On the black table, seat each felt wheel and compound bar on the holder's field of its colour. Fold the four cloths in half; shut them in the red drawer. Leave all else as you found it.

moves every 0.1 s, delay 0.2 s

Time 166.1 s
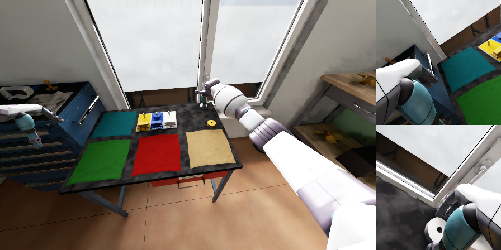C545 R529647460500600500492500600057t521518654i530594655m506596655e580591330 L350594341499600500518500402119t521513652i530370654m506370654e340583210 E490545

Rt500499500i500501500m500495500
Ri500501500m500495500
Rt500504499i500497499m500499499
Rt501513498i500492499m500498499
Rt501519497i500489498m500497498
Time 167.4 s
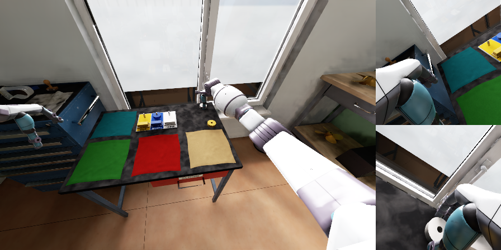C545 R529647460500600500492500600050t521521653i530591654m506591655e579590330 L350594341499600500518500402119t521513652i530370654m506370654e340583210 E490545

R500491500
R500483500
R499476500
R495467498
R488464495
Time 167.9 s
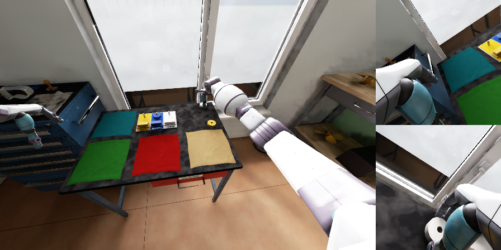C545 R529644460500600500492500600050t521521653i530591654m506591655e580590330 L350594341499600500518500402119t521513652i530370654m506370654e340583210 E490545

R476472489e500493503
R465485485500499500500e495498502
R459494483500498499500
R458499482
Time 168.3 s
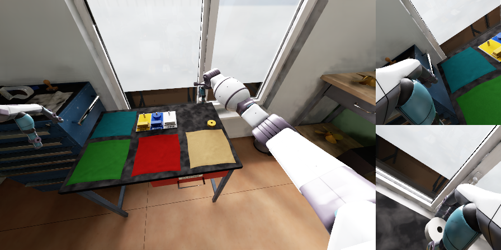C545 R524631458499600500492500600050t521521653i530591654m506591655e582587331 L350594341499600500518500402119t521513652i530370654m506370654e340583210 E490545

R457499482499498500500
R458499482
R458499482
R459500481500499500500e484504501
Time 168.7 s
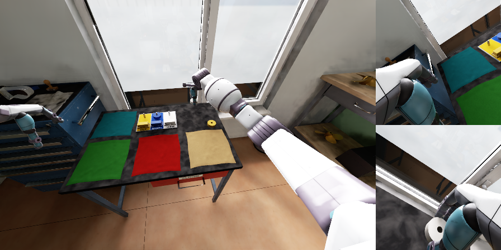C545 R507630451500600500490500599050t521521653i530591654m506591655e577589331 L350595341499600500518500402119t521513652i530370654m506370654e340583210 E490545

R458500481500498500500e484503501
R459499482e482503502
R458499482499499500500
R458499482499498500500
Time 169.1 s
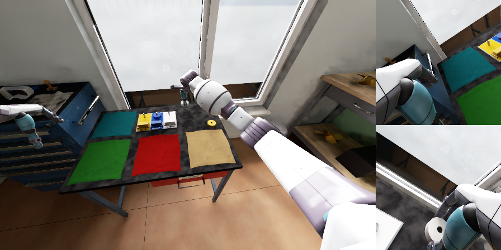C545 R490629443500600500488500599050t521521653i530591654m506591655e570591332 L350594341499600500518500402119t521513652i530370654m506370654e340583210 E490545

R457499482500498500500
R460502483
R468507486500499500500t503517497m500494498
R479512491
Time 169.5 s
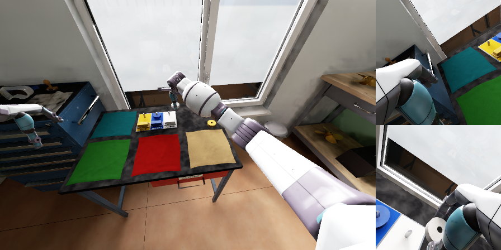C545 R473629436500600500486500599050t521521653i530591654m506591655e561592332 L350594341499600500518500402119t521513652i530370654m506370654e340583210 E490545

R491514496
R497511499
R500505500
hold
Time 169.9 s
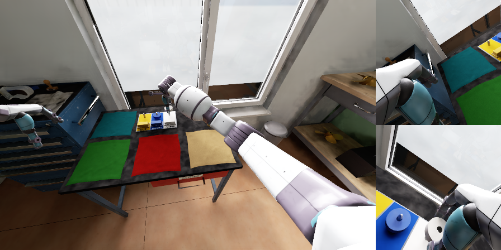C545 R463633431500600499485501599050t523521653i530591654m506590654e554595331 L350594341499600500518500402119t521513652i530370654m506370654e340583210 E490545

hold
Rt500517498
hold
R500502500e503498501
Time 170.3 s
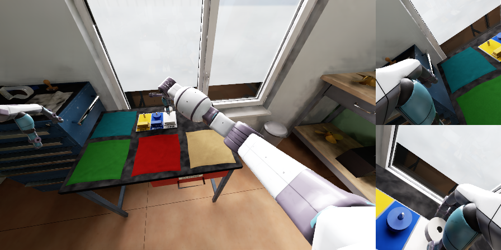C545 R463634431500600500485500599050t523521653i530591654m506590654e554595330 L350594341499600500518500402119t521513652i530370654m506370654e340583210 E490545

R500504500e502499500
R501505500e501501499
R500505500e500502498
R500506500
